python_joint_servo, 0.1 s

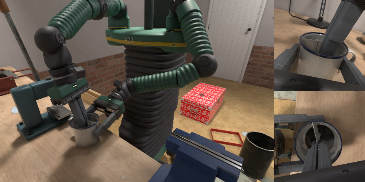R joints -26 85 -1 28 14 66 95, 600 119 945, -6 20 -98, 97 26 0, 1. L joints 55 129 56 105 138 72 -77, 598 128 926, 98 9 -19, 10 -100 0, 85. Torso joints 797. Base. Camera 818 501 1253, -72 -54 -44, -59 80 -2
right.servo_j([-0.448, 1.476, -0.015, 0.496, 0.242, 1.144, 1.657])
right.gripper.move(0.001)
left.servo_j([0.959, 2.258, 0.973, 1.825, 2.413, 1.264, -1.348])
left.gripper.move(0.085)
torso.move(0.797)
base.move(0.000, 0.000, 0.000)

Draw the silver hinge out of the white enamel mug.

right.servo_j([-0.442, 1.467, -0.015, 0.514, 0.240, 1.137, 1.650])
right.gripper.move(0.000)
left.servo_j([0.973, 2.251, 0.964, 1.834, 2.414, 1.265, -1.344])
left.gripper.move(0.047)
